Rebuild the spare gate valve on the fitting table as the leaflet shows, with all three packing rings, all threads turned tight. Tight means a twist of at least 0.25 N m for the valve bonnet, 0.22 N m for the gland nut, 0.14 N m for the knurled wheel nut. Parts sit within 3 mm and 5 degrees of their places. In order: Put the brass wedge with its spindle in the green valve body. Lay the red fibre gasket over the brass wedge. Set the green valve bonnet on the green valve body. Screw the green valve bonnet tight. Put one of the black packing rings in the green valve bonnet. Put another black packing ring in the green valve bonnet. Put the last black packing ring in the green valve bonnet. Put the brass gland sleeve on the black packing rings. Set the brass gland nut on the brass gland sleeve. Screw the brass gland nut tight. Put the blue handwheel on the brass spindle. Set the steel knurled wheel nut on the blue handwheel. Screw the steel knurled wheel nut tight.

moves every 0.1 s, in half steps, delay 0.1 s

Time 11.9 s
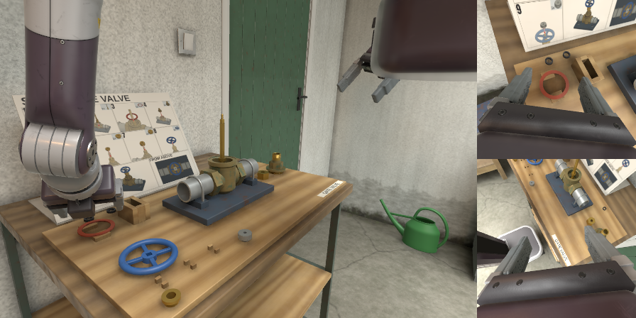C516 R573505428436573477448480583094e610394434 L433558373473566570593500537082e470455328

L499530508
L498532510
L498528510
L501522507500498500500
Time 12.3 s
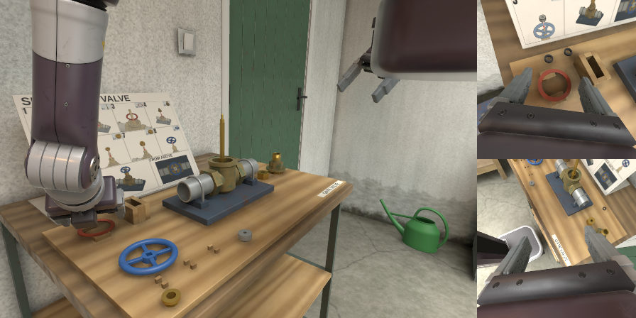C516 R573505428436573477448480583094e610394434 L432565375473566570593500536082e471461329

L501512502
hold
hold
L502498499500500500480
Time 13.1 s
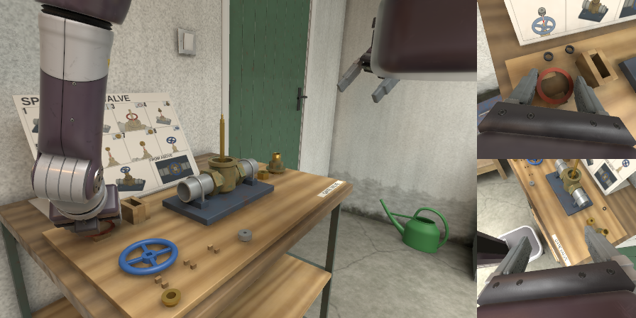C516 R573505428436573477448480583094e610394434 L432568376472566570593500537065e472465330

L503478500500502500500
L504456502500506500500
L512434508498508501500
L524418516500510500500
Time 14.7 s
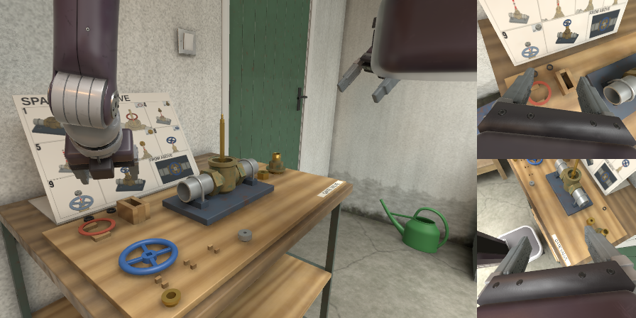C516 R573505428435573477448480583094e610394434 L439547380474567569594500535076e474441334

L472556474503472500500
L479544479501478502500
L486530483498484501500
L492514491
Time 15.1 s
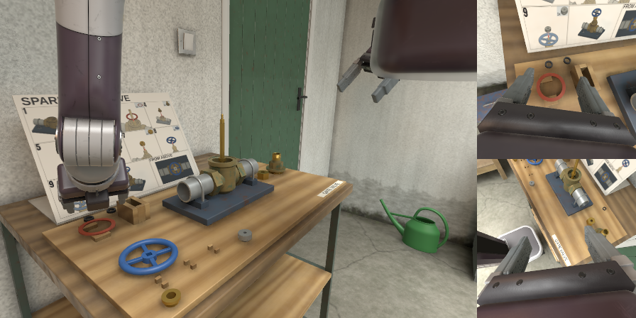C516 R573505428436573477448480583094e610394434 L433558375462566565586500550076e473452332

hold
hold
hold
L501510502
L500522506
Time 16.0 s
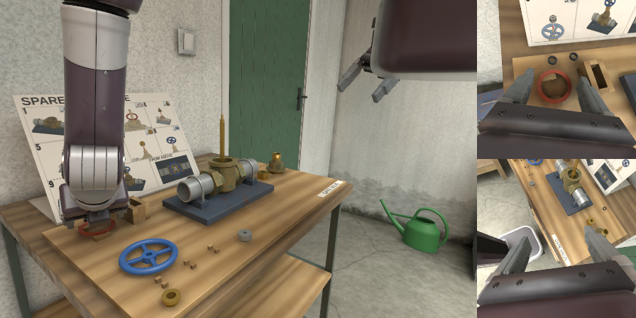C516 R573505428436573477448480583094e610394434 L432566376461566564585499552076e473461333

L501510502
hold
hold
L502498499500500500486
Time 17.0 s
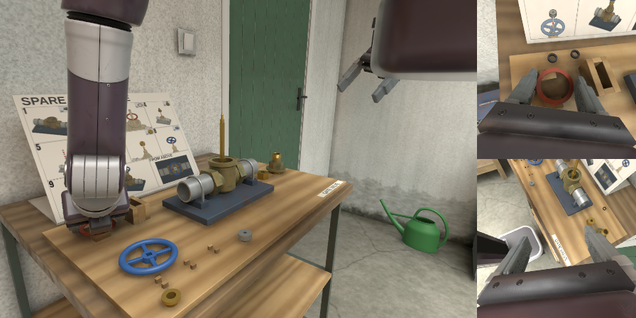C516 R573505428436573477448480583094e610394434 L432568377461566564585500552065e474464334

L512434508497510500500
L524418516499516498500
L536408524499518498500
L545404530499520498500
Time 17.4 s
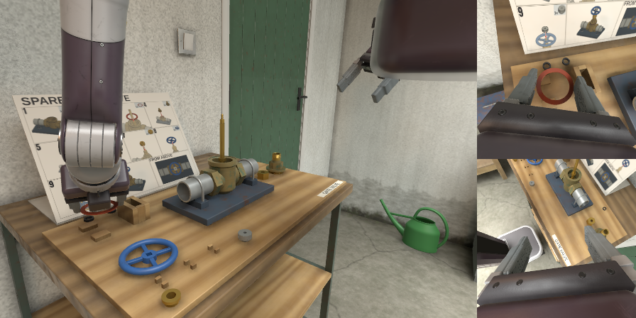C516 R573505428436573477448480583094e610394434 L434556378465567566589500546065e473451334

L550404534500520500500
L553404537502520499500
L555404537502520499500
L558406537500520497500
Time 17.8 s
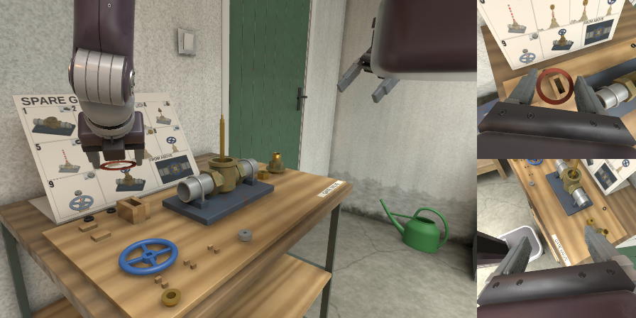C516 R573505428436573477448480583094e610394434 L444536385474567569594501535065e478431338

L561412540500522497500
L566418543502522499500
L574428550503520500500
L581438554502520499500
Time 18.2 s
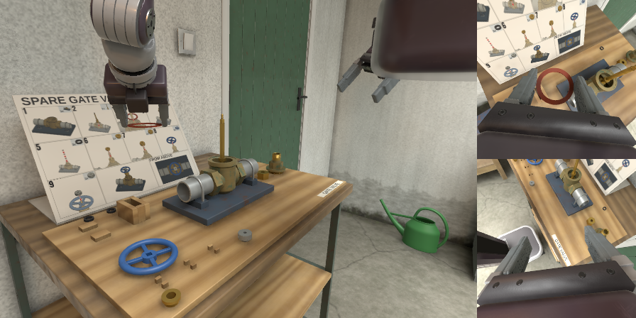C516 R573505428436573477448480583094e610394434 L456518394485568572598500521065e487414341

L588456559502520499500
L592472561503520500500
L596486563503520500500
L595498561503520500500
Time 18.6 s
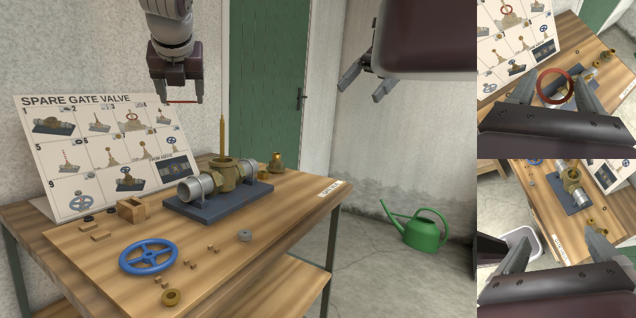C516 R573505428436573477448480583094e610394434 L473509406494567574600500508065e497405348

L581520551503516500500e525518550
L564540540502510499500e512536548
L537562521502506499500e494554542
L515578505
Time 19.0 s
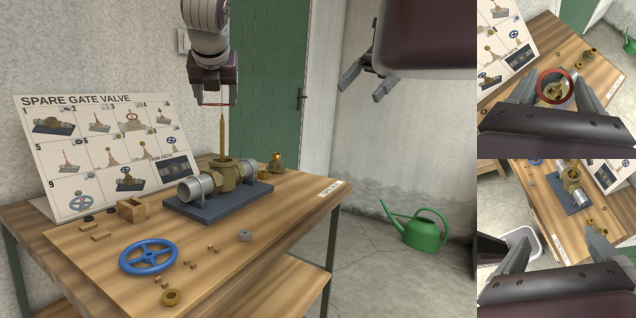C516 R573505429436573477448480583094e610394435 L490512417502566575600500497065e503408358

L502584496
L500582494
L500566497
L502550496
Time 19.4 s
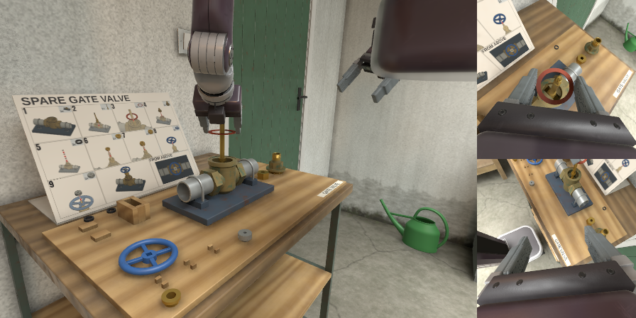C516 R573505429436573477448480583094e610394434 L491529418504566575600500495065e499423363

L502526496
hold
hold
hold
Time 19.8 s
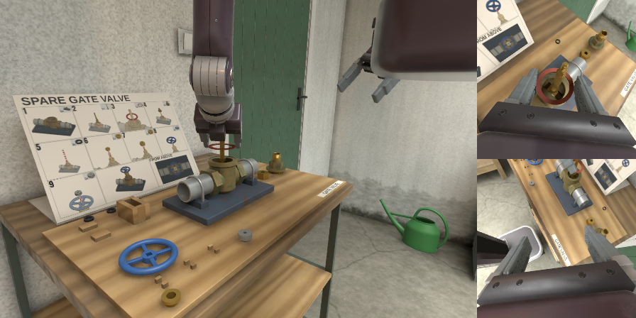C516 R573505429435573477448480583094e610394434 L492536418503566575600500495065e498430365

L502512499
L502524499
L502528499
L502526499
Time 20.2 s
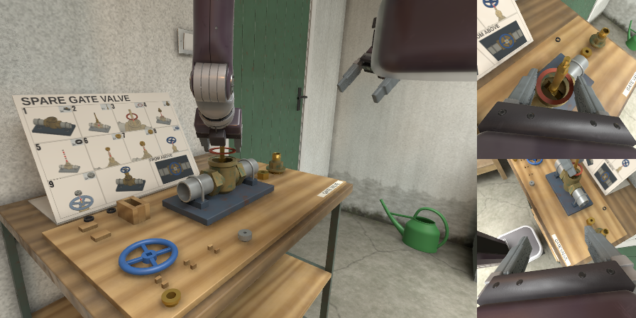C516 R573505429436573477448480583094e610394434 L492540418504566575600500495065e497432365

L503518497
L502510496499500498513
hold
hold
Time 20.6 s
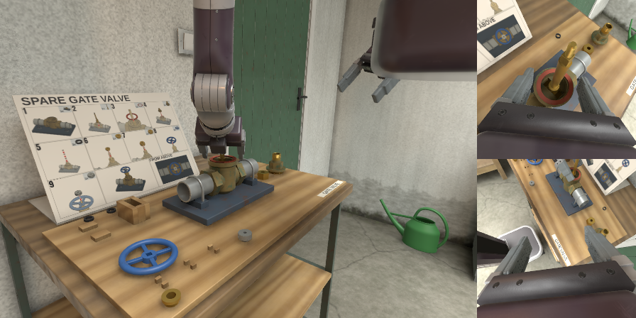C516 R573505429435573477448480583094e610394434 L492543418504566575600499495078e497436366

hold
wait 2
L499496498
hold
hold
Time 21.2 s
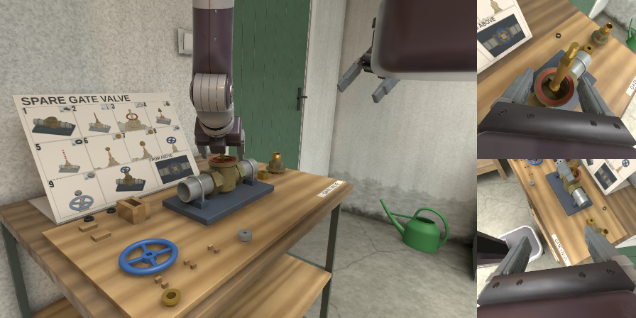C516 R573505429435573477448480583094e610394434 L492543418504567575600499495078e497436366

hold
L500498497501500502489
hold
L500498497500500500500
hold
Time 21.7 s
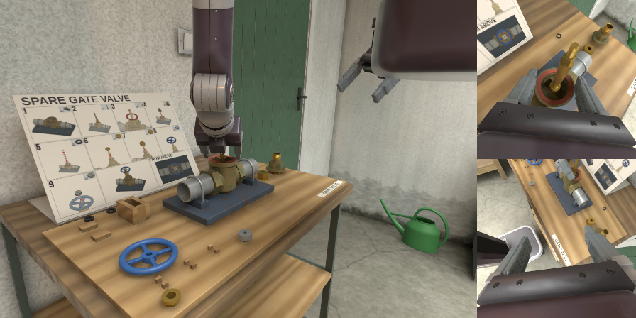C516 R573505429436573477448480583094e610394434 L492543418504566575600500495067e497436366

L502498499500500500511
hold
hold
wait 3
R496502501506496500460 L498486483
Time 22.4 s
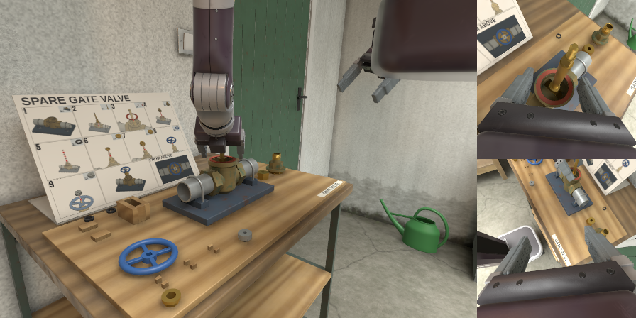C516 R573505429436573477448480583094e610394434 L492543418504566575600500495078e497436366

R491508508513490500460 L500472466
R485514513517484498460 L498458446
R482520518521480497487 L494450431500498500500
R479522521526476496500 L485450415497492500500
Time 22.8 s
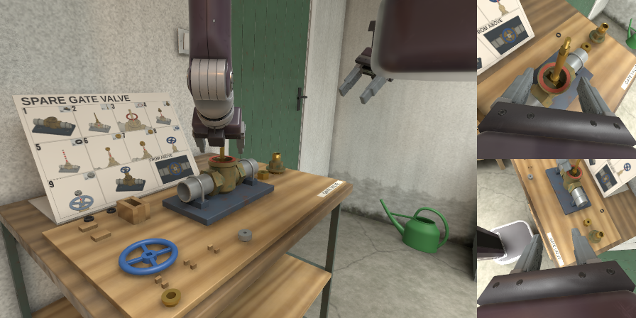C516 R571508431438575478441473576048e608395435 L491537410503566575600500496078e496431362

R478524524526476496500 L477456406496484498500
R477524525526474496500 L473462402496478498500
R475524527525472495500 L472466400494474500500
R475524527523472493500 L472468400494472500500
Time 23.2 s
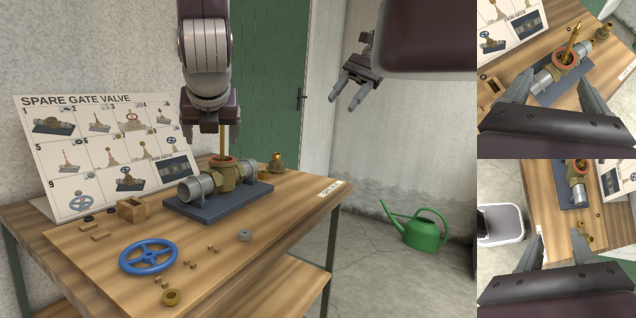C516 R566514437444581481427463557048e601398436 L487528391494568573600499508078e492420349

R475526527522472492500 L471468401496474498500
R477526525520470493500 L472468406496474498500
R477526525519470492500 L475472413497476500500
R478526527518468490500 L481478432497482500500
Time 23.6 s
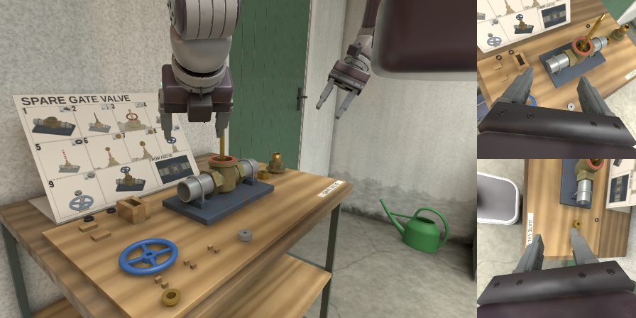C516 R561520442452586482415460534048e593402438 L481521371481571568596499527078e491412333

R477526528516468491500 L486484454497488500500e498484464
R477528528516468491500 L493492477e497492484
R477528528513468491500e480510507 Le496498495
R478528527513468491500e464522513 Le500500500
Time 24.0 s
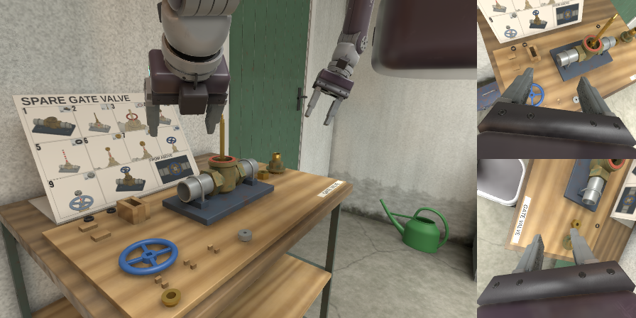C516 R556526448463591482407464508048e585406441 L479518363477571566594499534078e491408325

R477526525512468490500
R478526527512466490500
R478526527512466492500
R477524528512466492500
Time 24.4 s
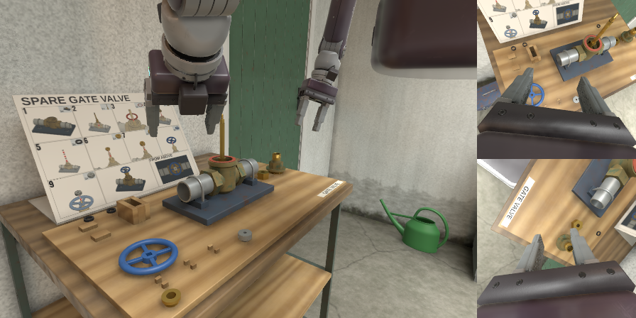C516 R551532454474595482406471481048e577411444 L479519363477571566594499534078e491408325

R477524525512466492500
R477524525512466492500
R478524527512466492500
R478524527510466494500
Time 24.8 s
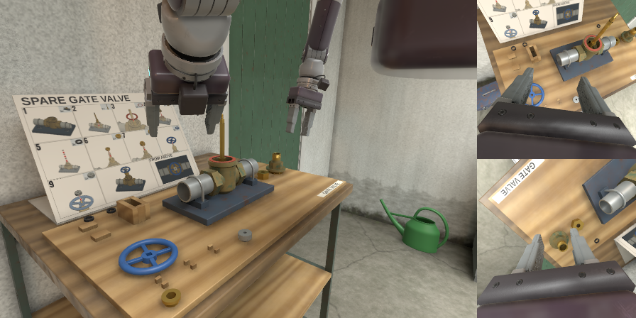C516 R545538460484597484413478456048e570417446 L479518363477571566594499534078e491408325

R480524525510466494500
R480522525512466492500
R480522525512466492500
R480522525513466494500
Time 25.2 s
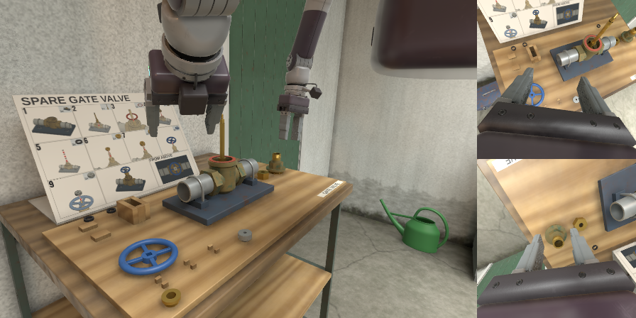C516 R541543466493599488426487434048e564423447 L479518363477571566594499534078e491408325

R480522525515466495500
R480518523513468497500
R481516521512472495500
R487512516510478497500
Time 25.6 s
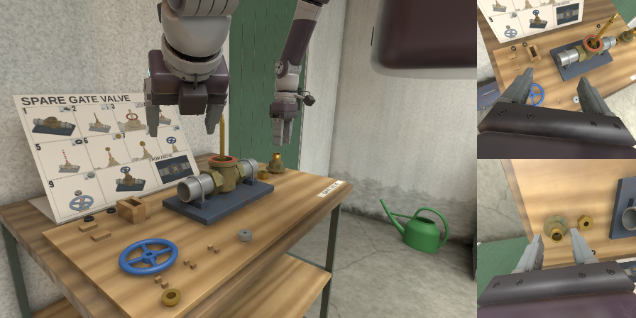C516 R536548471498600495444495417048e559429447 L479518363477571566594499534078e491408325

R492508509509484498500
R497504505
hold
hold
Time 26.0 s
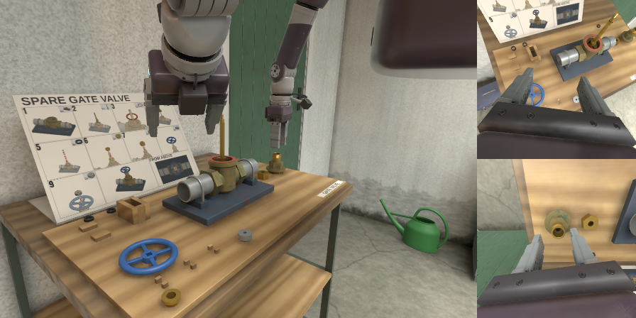C516 R534550474500600500452500412048e557432446 L479519363477571566594499534078e491408325

L502498499
hold
hold
R503496497
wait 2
R503498497
hold
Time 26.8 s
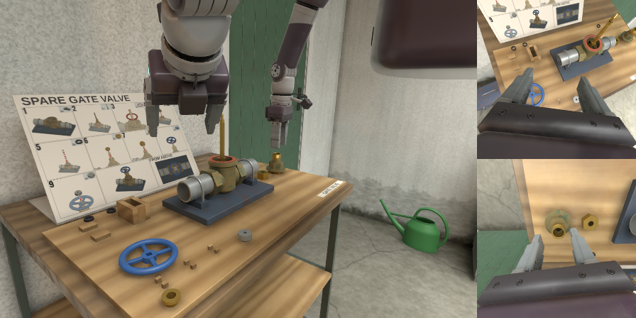C516 R535550473500600500452500412048e557432446 L479518363477571566594499534078e491408325

hold
R502514499500498503500
R503532497501498504500
R505540496501498504500
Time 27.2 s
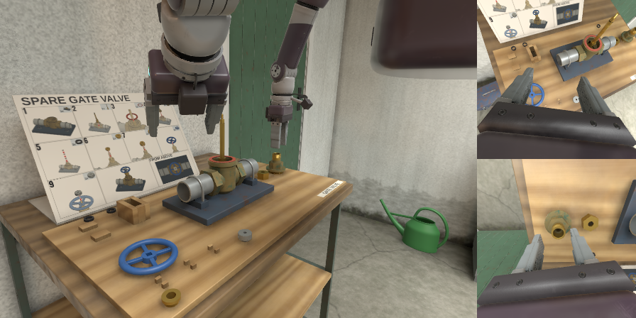C516 R535551473499600500453500412048e557433446 L479518363477571566594499534078e491408325

R503534497501500504500
R503520497
hold
R503498497
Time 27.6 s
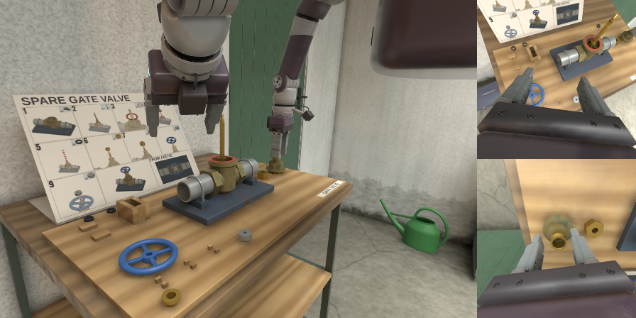C516 R535558473497600500453499412048e557438447 L479518363477571566594499534078e491408325

R503498497501500502468
R502498499
hold
hold
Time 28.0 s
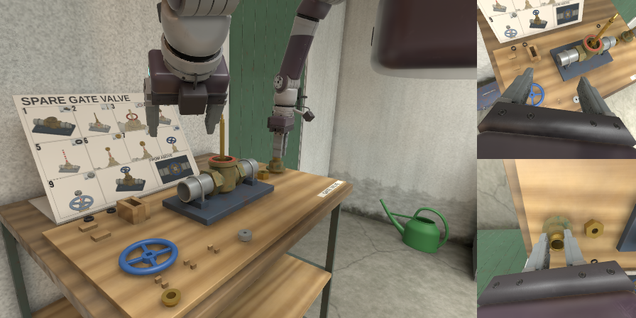C516 R535558473496600501453499412028e557438447 L479518363477571566594499534078e491408325

R500494500500498500500
R502480499500492500500
R500460497500486500500
R495436485501478502500
R488418474503472500500
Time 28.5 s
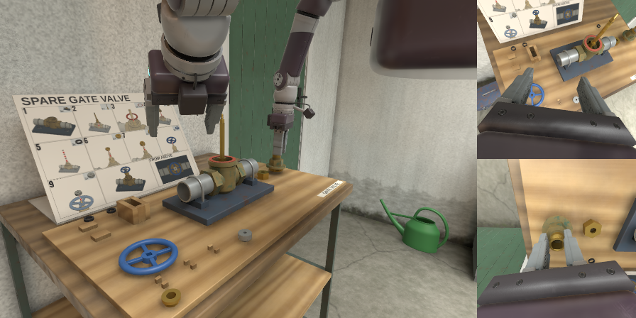C516 R535555473497600500458499409028e557435447 L479518364477571566594499534078e491408325

R479412463502466499500 L502498496
R472412455502464499500
R468416448500464500500
R467418446500464500500
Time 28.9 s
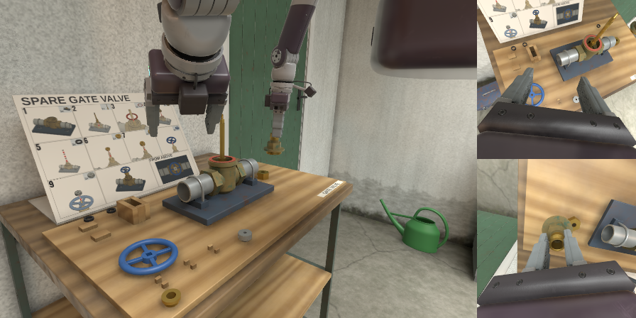C516 R531538466497600501480500402028e557420440 L479518363477571566594499534078e491408325

R466418445500462500500
R466418445503462500500
R465418443503464500500
R463420442500464500500
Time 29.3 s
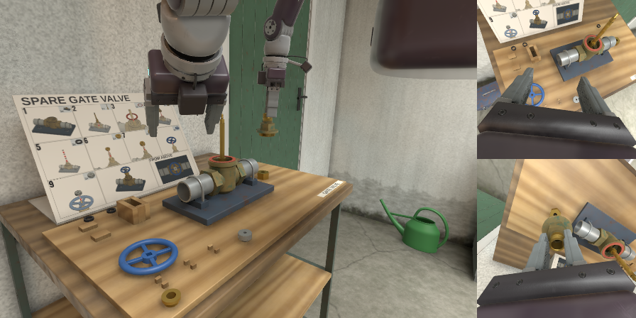C516 R524522455497600501507501400028e556406429 L479518363477571566594499534078e491408325

R462426440500462500500
R459430437501462502500
R455436433501464502500
R453444427501464502500
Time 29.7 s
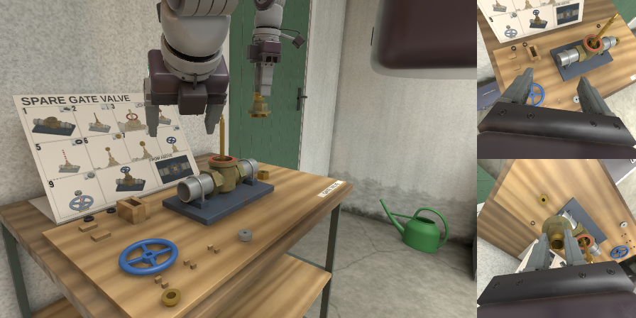C516 R516507443497600501533502406028e557397417 L479518363477571566594499534078e491408325

R449456422501462502500
R445468421500462500500
R448484424500464500500
R450498430501468502500
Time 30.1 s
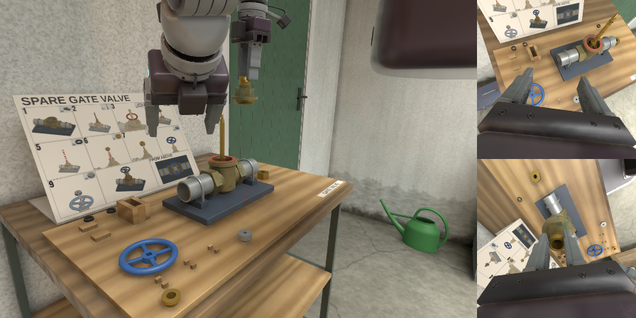C516 R505498427497600501557502418028e555393407 L479518363477571566594499534078e491408325

R463504445501476502500
R476504463501484502500
R489500481
R499498493498496501500
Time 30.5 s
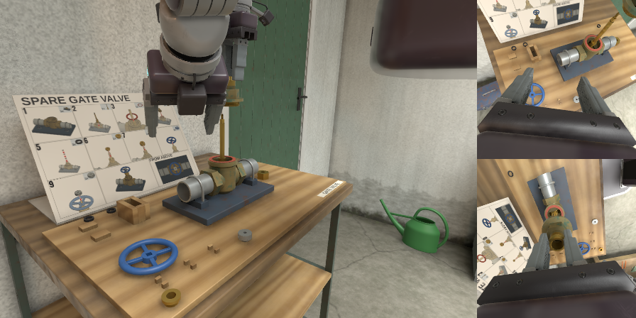C516 R497499415497600501571503430028e550396401 L478519363477571566594499534078e491408325

hold
hold
hold
hold
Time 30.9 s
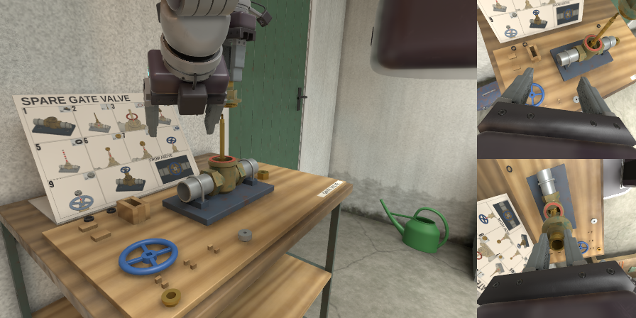C516 R496500415496600500572503431028e550396401 L479518363477571566594499534078e491408325

R495506507497500500500
R490518513495500497500
R489528518495500497500
R490534513496500498500
R495546507497500500500
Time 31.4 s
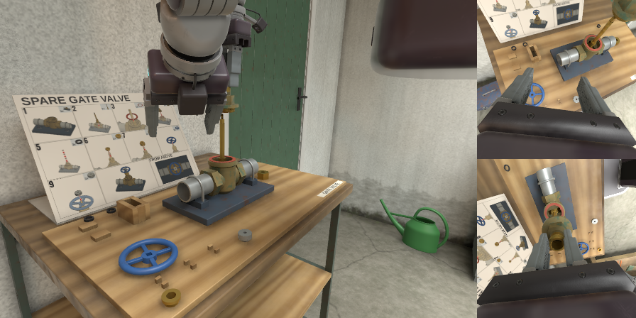C516 R494504417499600497572499431028e546401404 L478518363477571566594499534078e491408325

R500560500
R502570496
R503572495
R502568496
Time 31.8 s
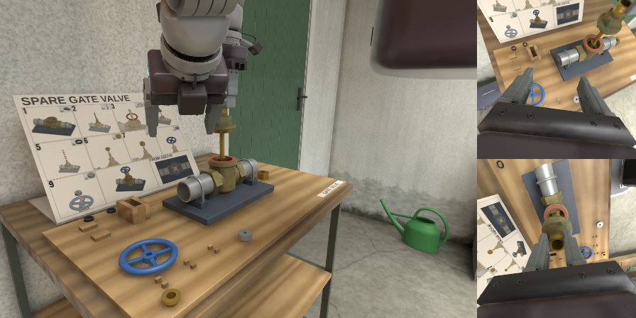C516 R493517417499600496572498431028e541409406 L479518363477571566594499534078e491408325

R502562496
R502546496
R505528496
R503514497
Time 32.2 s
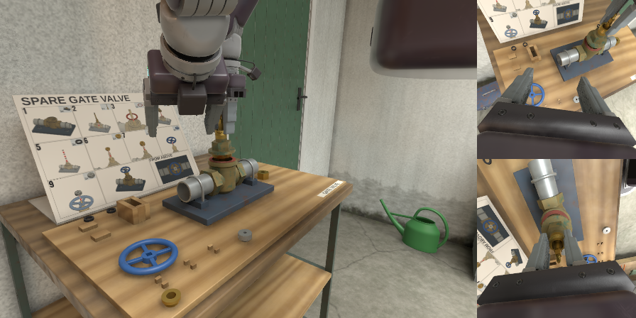C516 R493531417499600496572498431028e536419407 L478519363477571566594499534078e491408325

R503506497498508501500
R503504497497544500500
R503504497497584497500
R503502497496606495500
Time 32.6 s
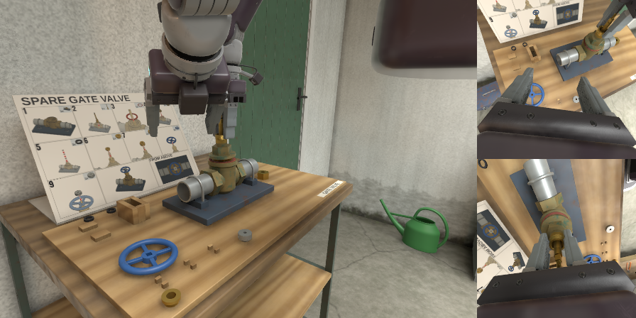C516 R493533417498600496563498422028e536420407 L479518363477571566594499534078e491408325

R503498497496610495500
R502498499495610497500
R502498499495610497500
R503498500495610497500
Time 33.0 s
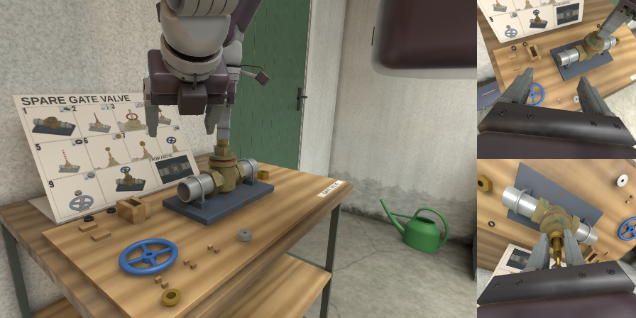C516 R493533417499600497490497401027e535421407 L479518363477571566594499534078e491408325

R503498500493610498500
R504498502493610498500
R504498502496610498500
R505498503496610498500
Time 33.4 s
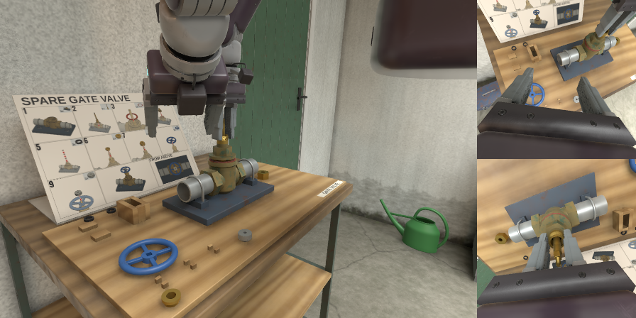C516 R493533416499600497421497438027e535421407 L478519363477571566594499534078e491408325

R505498503496608498500
R505498503497608497500
R507498505497610497500
R508498503497610497500
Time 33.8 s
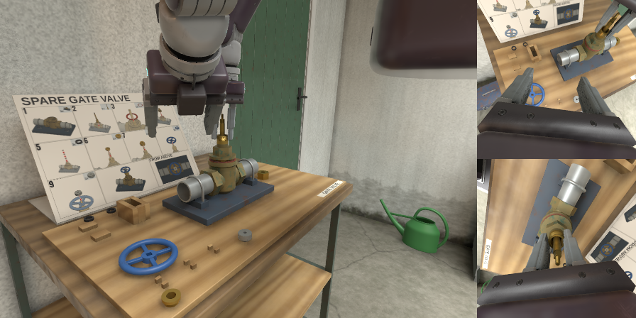C516 R492533416499600496401499513027e535421407 L478519363477571566594499534078e491408325

R508498503497610497500
R508498503498610494500
R510498502496602493500
R510498502498564494500
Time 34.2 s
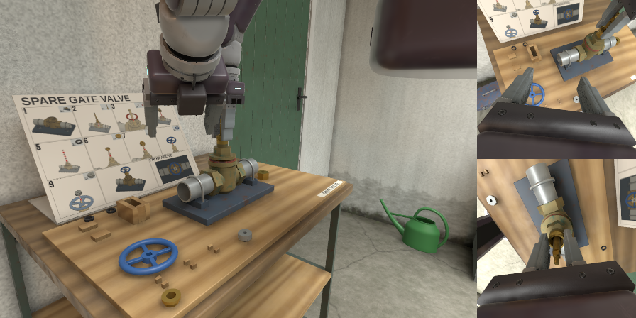C516 R492533416497600496441501581027e535421407 L478519363477571566594499534078e491408325

R511498501497524497500
hold
hold
R511500501499500496515
